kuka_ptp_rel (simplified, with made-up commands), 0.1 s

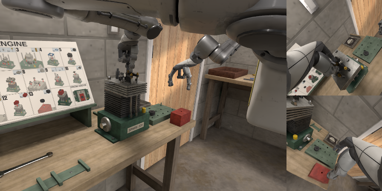R joints 90 86 -119 139 26 -53 101, 531 -297 202, 0 0 -100, 100 -1 0, 83, tips 10 1 134, 26 101 136, 7 100 135, -11 44 71. L joints 86 42 -79 119 54 -74 80, 613 -25 294, -1 -1 -100, -93 36 1, 7, tips 16 -34 134, 17 -68 135, 7 -48 73, -11 -44 66. Torso joints 691. Base. Camera 42 512 422, 64 -71 -29, -73 -68 6

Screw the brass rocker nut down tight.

R: PTP_REL {A1 0.03, A2 -0.04, A3 0.01, A4 0.04, A5 0.02, A6 -0.08, A7 0.02}
R: GRIP(82.8)
L: PTP_REL {A1 0.31, A2 -1.14, A3 0.11, A4 -0.36, A5 0.38, A6 -3.36, A7 4.19}
L: GRIP(4.0)
L: SET_thumb({thumb_x 0.4, thumb_y -3.3, thumb_z 0.0})
L: SET_index({index_x -0.4, index_y 2.2, index_z 0.1})
L: SET_middle({middle_x 0.0, middle_y 0.5, middle_z 3.2})
L: SET_ring({ring_x 0.0, ring_y -0.1, ring_z 1.1})
